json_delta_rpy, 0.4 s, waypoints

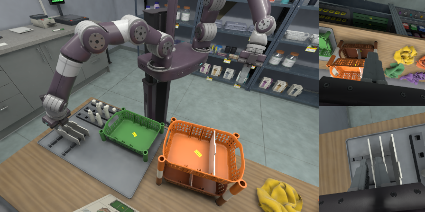R -77 -720 120, -46 -19 -87, -38 92 0, 18. L 415 -6 339, 13 -34 -93, 93 36 0, 0. Base. Camera 567 -671 680, -52 51 -68, 67 74 5

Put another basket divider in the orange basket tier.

{"right": {"position": {"x": 1.2, "y": -2.5, "z": -59.1}, "rotation": {"roll": -0.3, "pitch": 0.2, "yaw": 0.1}}, "left": {"position": {"x": 0.5, "y": 0.2, "z": -0.3}}, "base": {"forward": 0.0, "left": -0.1, "turn_left": 0.0}}
